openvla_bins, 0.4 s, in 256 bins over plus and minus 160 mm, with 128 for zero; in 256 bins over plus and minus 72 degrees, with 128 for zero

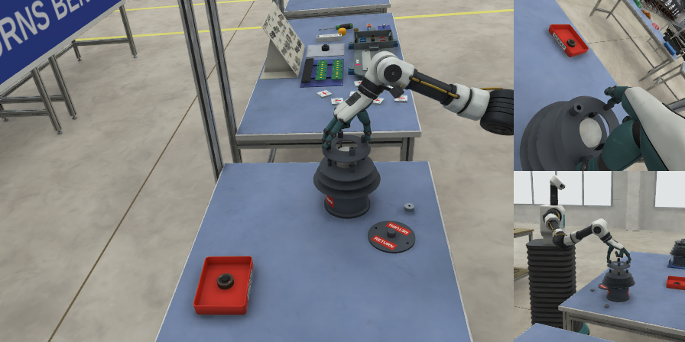R 262 -86 1318, 10 82 57, -96 23 -15, 96, tips 17 -4 124, 24 125 114, 4 117 125, -10 40 66, -21 39 59. Base. Camera 923, -12 -82 -56

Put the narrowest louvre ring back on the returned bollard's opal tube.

129 134 131 128 128 128 255 128 128 128 128 128 128 128 128 128 128 128 128 128 128 128 128 128 128
